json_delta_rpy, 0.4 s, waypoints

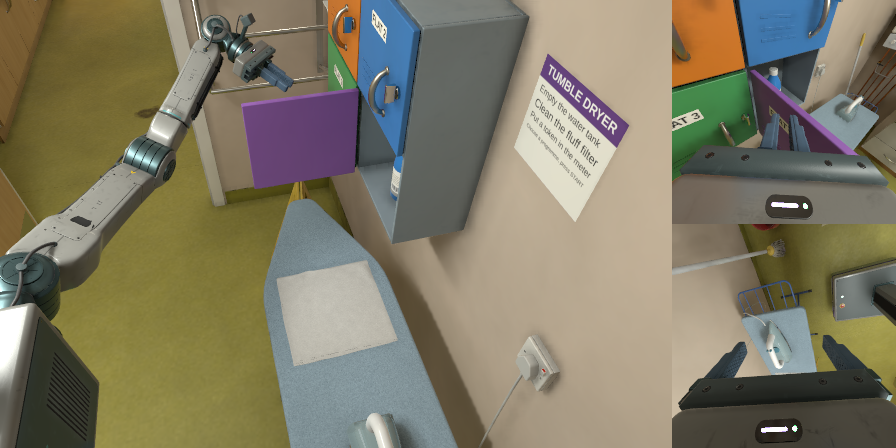R 445 -383 1277, 26 19 -95, -96 19 -22, 110. L 612 716 1407, 68 -61 -40, -67 -74 0, 14. Camera 458 -333 2043, 18 65 -74, 97 -25 1

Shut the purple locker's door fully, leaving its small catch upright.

{"right": {"position": {"x": -0.4, "y": 1.5, "z": 0.5}, "rotation": {"roll": 0.0, "pitch": -0.1, "yaw": 0.0}}, "left": {"position": {"x": -2.7, "y": -59.1, "z": -24.8}, "rotation": {"roll": -0.7, "pitch": -0.7, "yaw": 1.9}}}
